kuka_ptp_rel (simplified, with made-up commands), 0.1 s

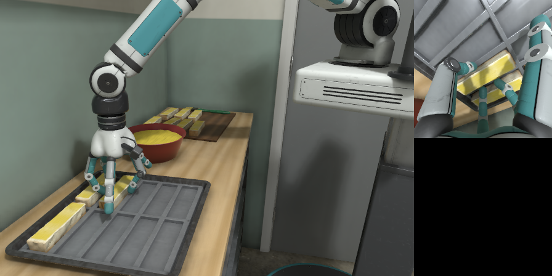R joints -48 60 77 0 43 27, 482 471 848, 0 0 -100, 94 35 0, 48, tips 0 -32 147, 107 -35 134, 19 26 146, -18 25 146, -108 -35 133. Torso joints 764. Base. Camera -24 903 1205, 49 -80 -34, -85 -52 2

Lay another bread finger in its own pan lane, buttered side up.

PTP_REL {A1 0.12, A2 -2.12, A3 1.18, A4 0.00, A5 0.93, A6 -0.11}
GRIP(53.8)
SET_little({little_x -0.2, little_y 0.4, little_z -1.6})
